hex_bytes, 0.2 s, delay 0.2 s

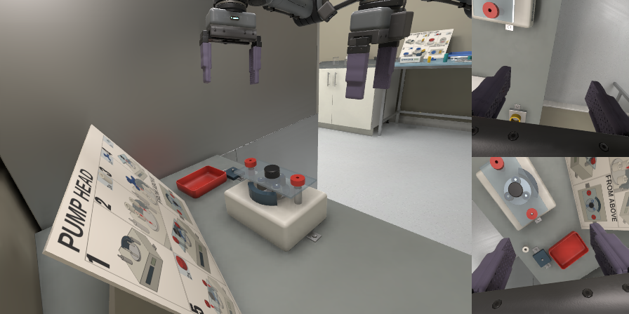R -17 59 545, -11 97 -23, -93 -18 -31, 94. L 234 97 465, -4 100 1, 77 2 64, 94. Base. Camera 1199, -5 41 91, 99 12 0

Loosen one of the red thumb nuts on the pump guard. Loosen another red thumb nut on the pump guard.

7FF8037FB800800800000800800800800800800000804808801
